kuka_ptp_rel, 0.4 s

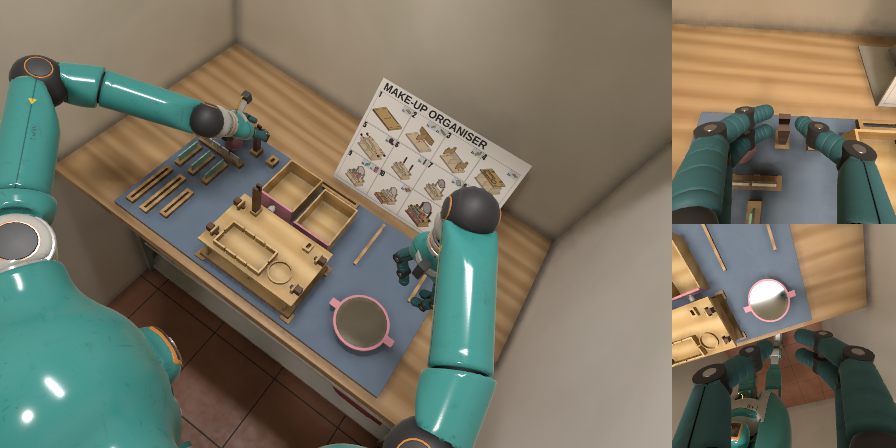R joints 144 61 -100 73 -57 99 -49, 544 -198 324, -1 0 -100, -1 -100 0, 22, tips 0 -20 145, 12 19 146, -12 19 147. L joints 102 87 -90 105 -132 52 -11, 649 392 117, 71 19 -67, 26 -97 0, 22, tips 0 20 145, 12 -19 146, -12 -19 146. Torso joints 420. Base. Camera 136 -274 1020, 46 30 -84, 74 -64 17

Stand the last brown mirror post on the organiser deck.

R: GRIP(21.8)
L: PTP_REL {A1 -2.41, A2 -0.96, A3 -0.16, A4 -0.30, A5 -2.99, A6 -1.05, A7 2.47}
